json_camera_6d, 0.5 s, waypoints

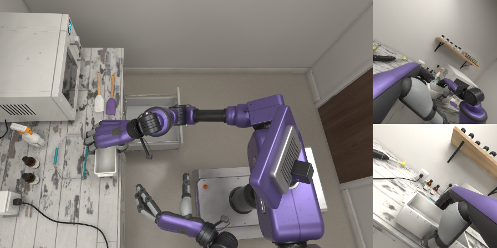R -407 130 1292, -39 38 84, -91 -5 -40, 100, tips 27 10 218, 37 136 219, 7 136 220, -22 138 212, -48 144 191. L -95 251 1070, -31 -72 61, 95 -20 25, 168, tips 26 18 216, 37 -182 218, 7 -183 219, -22 -184 213, -49 -181 180. Camera 2274, 11 -38 -92
{"right": {"position": [-0.407, 0.130, 1.292], "rotation": [0.109, 0.923, -0.369, -0.914, -0.053, -0.402], "gripper": 0.100, "thumb": [0.027, 0.010, 0.218], "index": [0.037, 0.136, 0.219], "middle": [0.007, 0.136, 0.220], "ring": [-0.022, 0.138, 0.212], "little": [-0.048, 0.144, 0.191]}, "left": {"position": [-0.095, 0.251, 1.070], "rotation": [0.056, -0.660, -0.749, 0.948, -0.200, 0.247], "gripper": 0.168, "thumb": [0.026, 0.018, 0.216], "index": [0.037, -0.182, 0.218], "middle": [0.007, -0.183, 0.219], "ring": [-0.022, -0.184, 0.213], "little": [-0.049, -0.181, 0.180]}}

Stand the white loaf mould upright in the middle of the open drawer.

{"right": {"position": [-0.294, -0.010, 1.340], "rotation": [0.116, 0.929, -0.351, -0.879, -0.068, -0.473], "gripper": 0.085, "thumb": [0.027, 0.035, 0.217], "index": [0.036, 0.124, 0.218], "middle": [0.007, 0.127, 0.218], "ring": [-0.022, 0.136, 0.212], "little": [-0.048, 0.145, 0.191]}, "left": {"position": [-0.094, 0.251, 1.070], "rotation": [0.056, -0.660, -0.749, 0.948, -0.200, 0.248], "gripper": 0.168, "thumb": [0.026, 0.018, 0.216], "index": [0.037, -0.182, 0.218], "middle": [0.007, -0.183, 0.219], "ring": [-0.022, -0.184, 0.213], "little": [-0.049, -0.181, 0.180]}}
